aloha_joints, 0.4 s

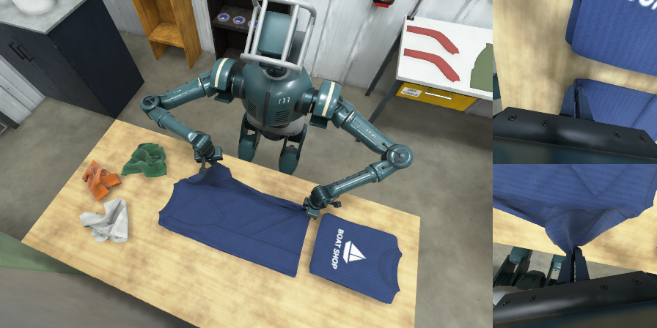R joints 80 52 -81 125 -86 97 48, 333 -179 967, -15 1 -99, 42 -91 -7, 4. L joints 76 68 -99 117 75 -73 -39, 370 295 850, 0 -1 -100, 100 -2 0, 5. Torso joints 411. Base. Camera 765 163 1936, -43 -18 -88, -34 94 -3
[1.319, 1.190, -1.721, 2.049, 1.305, -1.273, -0.683, 0.04, 1.389, 0.899, -1.413, 2.174, -1.504, 1.686, 0.842, 0.04, 0.411, 0.000, 0.000, 0.000]

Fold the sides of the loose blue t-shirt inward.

[1.315, 1.195, -1.723, 2.058, 1.298, -1.271, -0.677, 0.00, 1.351, 0.937, -1.427, 2.278, -1.554, 1.648, 0.862, 0.05, 0.411, 0.000, 0.000, 0.000]
